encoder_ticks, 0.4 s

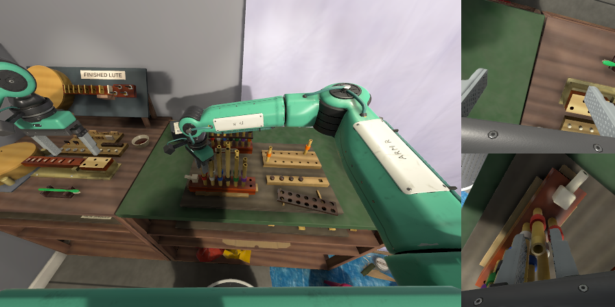R joints 98 3 -102 89 -82 79 -48, 529 110 1063, 0 1 -100, 74 67 1, 27. L joints 102 79 -85 110 98 -105 32, 481 467 1201, 0 0 -100, 0 100 0, 110. Torso joints 727. Base. Camera 137 3 1522, 72 -1 -70, -1 -100 0
3165,2087,892,3063,1116,2942,1504,27,3211,2944,1086,3298,3166,848,2416,110,727,0,0,2048

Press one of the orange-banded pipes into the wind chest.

3194,2085,917,3050,1143,2972,1511,27,3211,2944,1086,3297,3166,848,2416,110,727,0,0,2048
